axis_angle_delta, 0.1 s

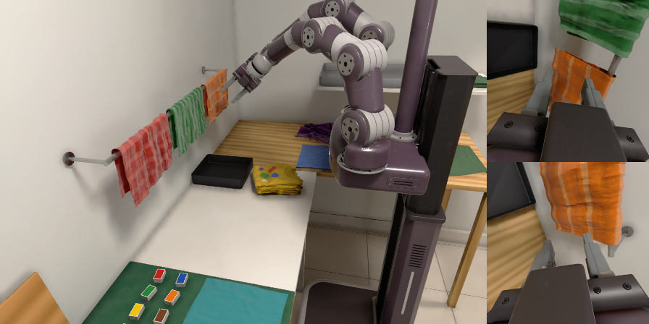R 546 -344 1178, 75 0 -67, 67 -1 75, 47. L 541 -145 1178, 75 0 -67, 67 -1 75, 47. Base. Camera 128 1053 1565, 26 -84 -48, -96 -27 -5

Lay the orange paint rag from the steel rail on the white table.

right position: 2.0 -0.8 2.3; rotation: -0.05 -1.00 0.00 5.0
left position: 2.1 -0.8 2.2; rotation: -0.05 -1.00 0.00 5.0
base: 0.0 0.0 0.0
